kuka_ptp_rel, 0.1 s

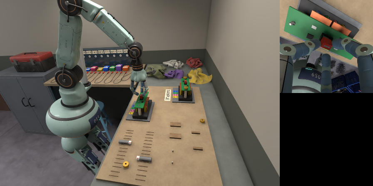R joints -8 8 123 1 40 101, 373 57 1001, 2 3 -100, -6 -100 -3, 26, tips 0 -21 147, 18 11 146, -18 10 146. Torso joints 288. Base. Camera 570 -714 1455, -22 84 -50, 97 20 -9

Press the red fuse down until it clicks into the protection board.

GRIP(20.0)
SET_thumb({thumb_x 0.0, thumb_y 5.0, thumb_z -0.1})
SET_index({index_x -3.8, index_y -2.0, index_z 0.0})
SET_middle({middle_x 3.5, middle_y -2.3, middle_z 0.9})
